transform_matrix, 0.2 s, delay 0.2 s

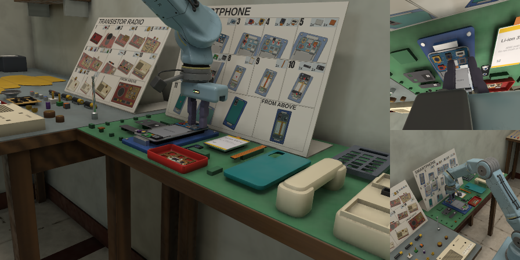R 627 -100 37, 0 0 -100, 0 -100 0, 23. Camera 104 -597 222, 70 66 -28, 69 -72 4
matrix: 1.000 -0.003 0.004 0.627 -0.003 -1.000 0.002 -0.100 0.004 -0.002 -1.000 0.037; gripper: 0.023

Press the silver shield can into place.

matrix: 1.000 -0.002 -0.002 0.620 -0.002 -1.000 0.001 -0.093 -0.002 -0.001 -1.000 0.045
